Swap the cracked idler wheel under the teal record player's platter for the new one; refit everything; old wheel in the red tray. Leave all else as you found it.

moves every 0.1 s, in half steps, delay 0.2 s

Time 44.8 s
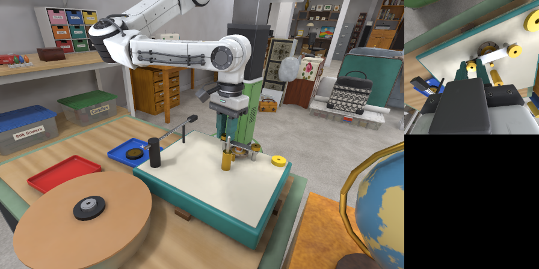C528 R519577385500600500589500454024e440514407

R499498498498384501500
R499496498498384501500
R500496500498386501500
R500496500498386501500e504466486
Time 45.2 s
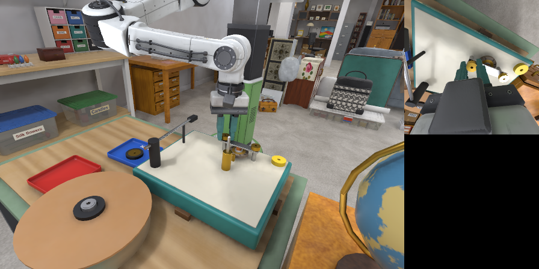C528 R519577385500600500597500524024e440505402

R500496500500386500500
R500496500500386500500
R500496500498386501500
R500496500500386500500
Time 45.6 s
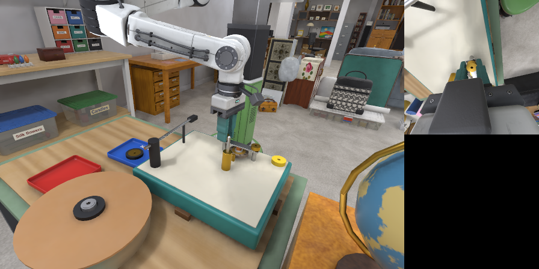C528 R519577385500600500539500592024e441498399

R500494500500388500500
R500494500498386501500
R500494500498386501500
R500494500500386500500
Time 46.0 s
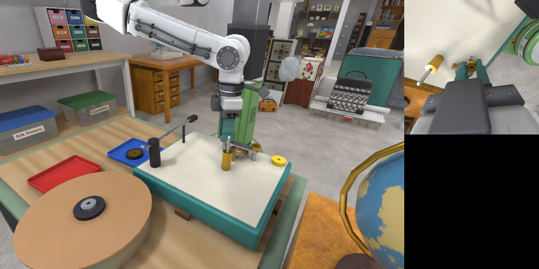C528 R519577385500600500459500591024e443490397

R500494500500388500500
R500494500498388501500
R500494500498386501500e506476494
R500492500500386500500
